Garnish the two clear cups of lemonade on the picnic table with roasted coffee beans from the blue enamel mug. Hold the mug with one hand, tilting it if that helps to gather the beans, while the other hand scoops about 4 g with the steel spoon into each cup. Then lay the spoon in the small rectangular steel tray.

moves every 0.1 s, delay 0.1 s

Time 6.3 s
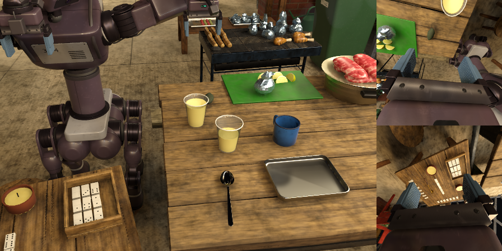C535 R394588464500600501599500511094e309554468 L512596523500600499400500490094e525575605

hold
R500505498501500500500e502516491 L500504499501500500500e503510495
R500516496e506545476 L500513497e507529488
R501528494502500501500e511570464 L501523495502500500500e509546483
R501533494502500501500e515577463 L501529495e507552484
R500528500e517571468 L501527500e505550489
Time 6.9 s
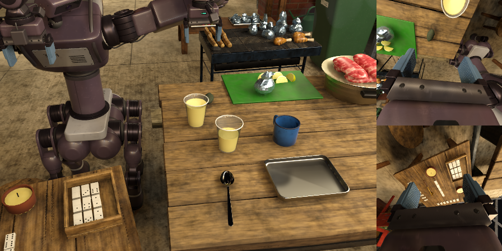C535 R395596462500600503599500511094e311569460 L512603522500600502401500490094e527584602

R499519504e516558475 L500521504e502542494
R499515505498500500500e516547480 L500518504499500500500e500535496
R500510503498500500500e513530485 L499513502499500500500e498528498
R500501503498500500500 L499504503498500500500
R500495504
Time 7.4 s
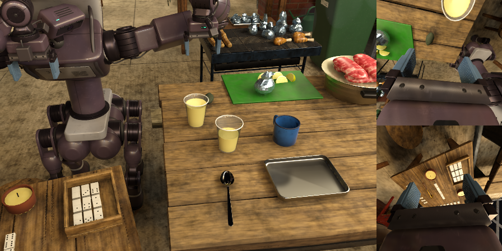C535 R395605463500600501599500511094e318597448 L512612522500600500400500490094e528605598

hold
R500503500
hold
L501501499501500500460
R502503486504503497500e491498502 L514506494500498500460e497490503
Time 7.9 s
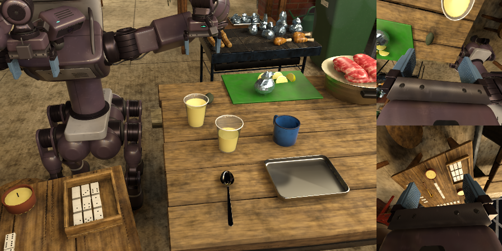C535 R395604463500600501599500511094e319596448 L512612523500600499401500490094e527606598

R507510464511507494500e482495503 L532515483500496500460e495480504
R509516447516510492500e479493504 L545522475500494500500e498482497
R511517445517511491500e489501501 L549524473500494500468e503490488
R515517448517512489500e500514497 L550524473500494500500
R520519451520513488500e510526494 L550523474500494500500
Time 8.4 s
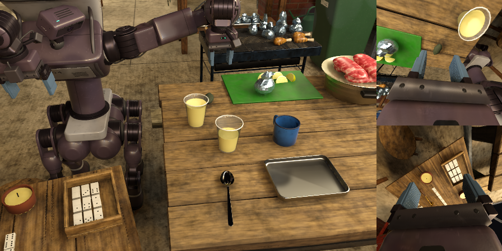C535 R398609444512597520599488496094e313594449 L530620514499600500402499482048e527600597

R525522455523515487500 L549524472500494499500
R530523461524516487500 L550524473500494499500
R535522471524516486500 L549523474500493500500
R537522478524516486500 L549523474500493500500
R540522487525517486500 L549523472500494499500
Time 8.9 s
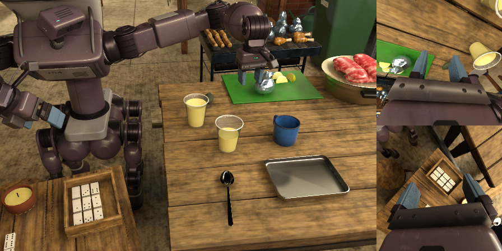C535 R412619425541577548590475463094e322609446 L554631501499600501404499472048e531599585

R541521494525517486500 L549524473500494499500
R544520503525517485500 L541528478499495499500
R546520510525516485500 L529534485499496499500e502499476
R547520519524516486500 L516527491
R547518525523515487500
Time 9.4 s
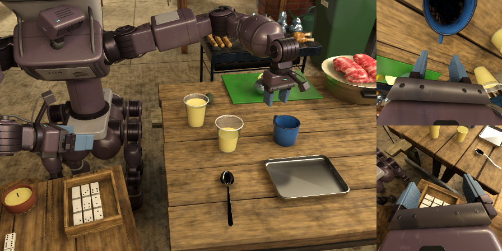C535 R434630425572540558568479430094e331628446 L574646491500600501407500464048e534599568

R545517532521514488500 L501502499500500500500
R543514538518512489500
R541514542517511491500
R540513543516510491500
R528509532512508494500
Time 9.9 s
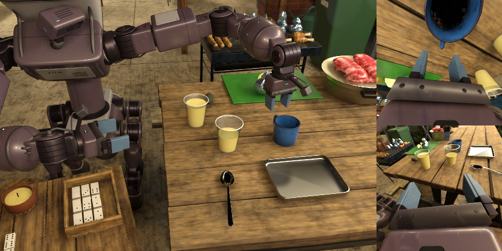C535 R455638442588507547548496412094e336650452 L574647490500600501407500464048e534599566

R513504515
hold
L500500500
hold
hold
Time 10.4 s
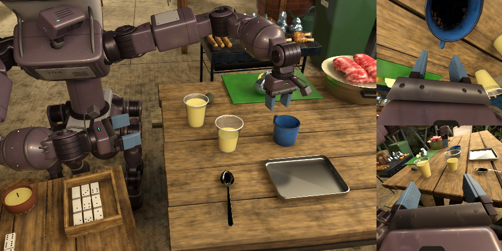C535 R461639448590500543543501410094e339657455 L574647490500600501407500463048e534599566

R500500500
R500500500
R500500500500500499500 L499500499
hold
hold
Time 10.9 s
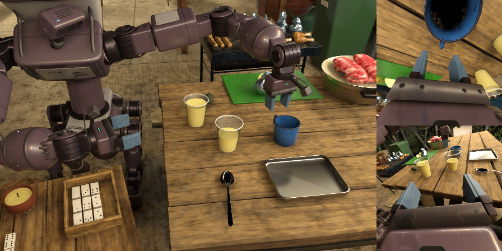C535 R461639448590499543543500410094e339657455 L574647490500600501407500464048e534599566

hold
L501511497500501500500
L501522495500502500492
L501527494
L500524496500501500500
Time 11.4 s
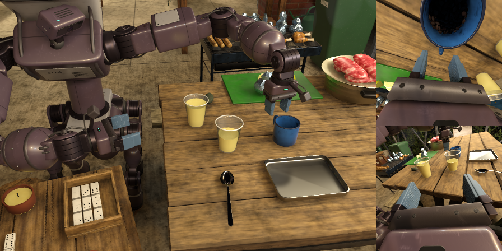C535 R461639448590499543543500410094e339657455 L574653489500600501406500465048e534599565

L500521498
L500519499
L500513500
hold
hold
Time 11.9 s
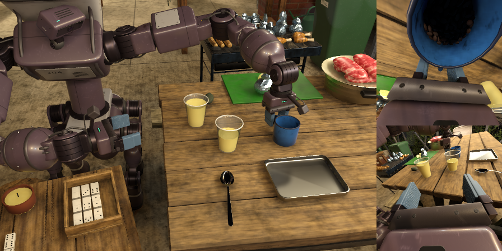C535 R461639448590499543543500410094e339658455 L574662488500600501406500466040e534600563

hold
hold
hold
hold
hold
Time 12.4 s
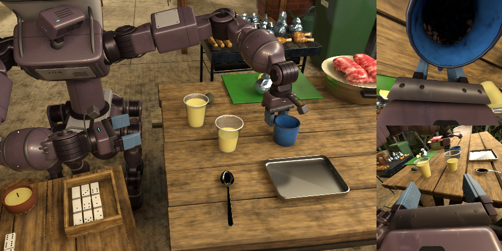C535 R461639448590499543543500410094e339658455 L574661488500600501406500466040e534600563

hold
L501500500
hold
hold
hold
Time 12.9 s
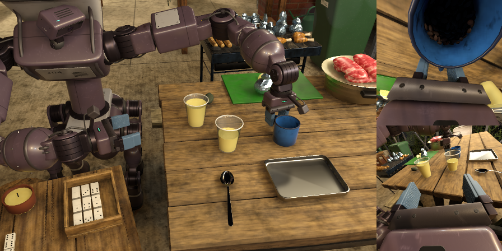C535 R461639448590499543543500410094e339658455 L575661488500600501406500466040e534600563

L500500500500500500460
hold
hold
hold
hold
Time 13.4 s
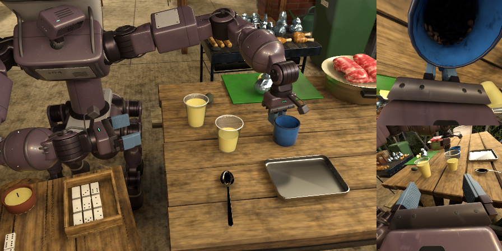C535 R461639448590499543543500410094e339658455 L575661488500600501406500466009e534600563

hold
L499493500500501500500
L498480500
L491467498499504500500e499495507
L481460495499508500500
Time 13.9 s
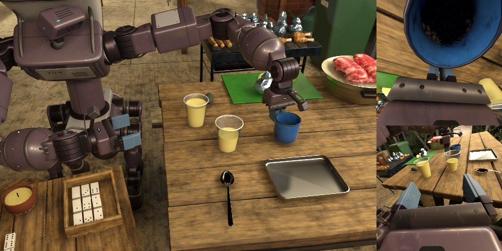C535 R461639448590499543543500410094e339658455 L574657488500600501406500467007e534600563

L472458493500513500500
L466459490500516500500
L462462490500518500500
L459465489500518500500
L457470489500519501500
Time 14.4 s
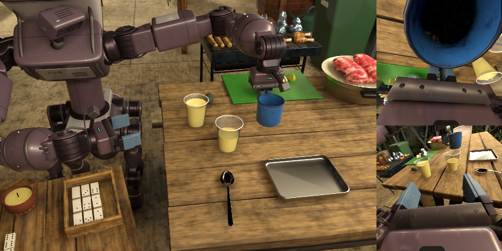C535 R461639448590499543543500410094e339658455 L558637484500600501400500491007e534599566

L457475488500519501500
L456480488500520501500e499496492
L456484487499520500500
L456489488500520500500
L457492488499520500500
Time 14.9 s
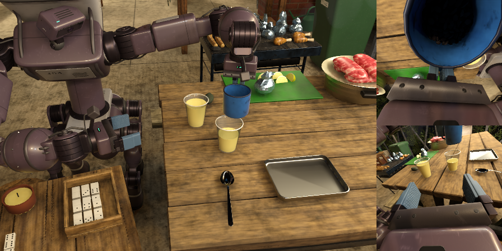C535 R461639448590499543543500410094e339658455 L537626478500600501403500525007e533598562

R500500500 L457496489500520501500
L456500488500519501500
L456504488500519501500
L457509488500520501500
L457514489500520501500
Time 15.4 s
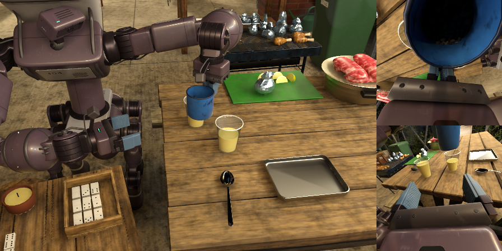C535 R461639448590499543543500410094e339658455 L515626472500600501417500556007e533599555

L457520488499519500500
L456527488499519500500
L456532488500520501500
L465528491500516501500
L482515495
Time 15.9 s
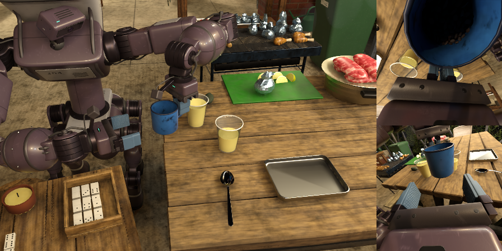C535 R461639448590499543543500410094e339658455 L493638466500600501441499581007e532598544

hold
hold
R500500500 L500499500
hold
hold
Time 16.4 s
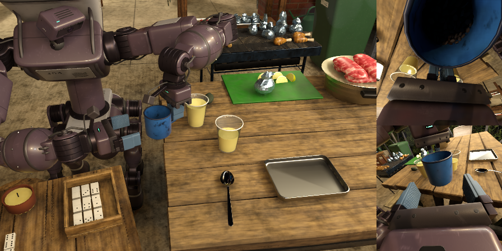C535 R461639448590499543543500410094e339658455 L490641465500600501443499582007e531598541

R512499505
R525500510
R532499514
R529499512
R524499510
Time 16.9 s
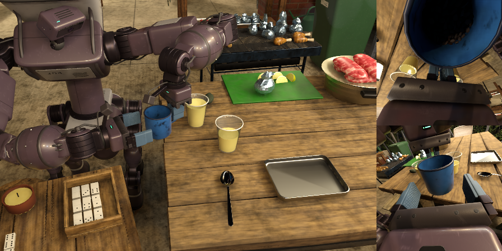C535 R470639452590499543543500410094e346657456 L490641465500600501443499582007e531598541

R522500510
R520500509
R517500509
R511500506
hold
